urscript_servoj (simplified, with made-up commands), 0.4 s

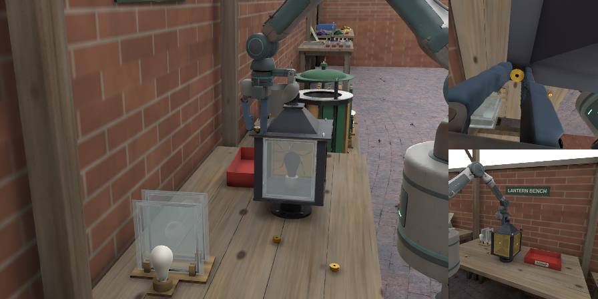R joints 14 37 97 1 46 -105, 592 -136 306, 0 1 -100, -100 -2 0, 22. Torso joints 301. Base. Camera 166 1273 684, 35 -89 -29, -93 -36 -1
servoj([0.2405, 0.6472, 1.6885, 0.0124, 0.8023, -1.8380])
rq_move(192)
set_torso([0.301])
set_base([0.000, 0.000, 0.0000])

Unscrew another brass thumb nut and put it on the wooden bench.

servoj([0.2519, 0.6572, 1.6671, 0.0038, 0.8126, -2.7374])
rq_move(202)
set_base([0.000, 0.000, -0.0001])
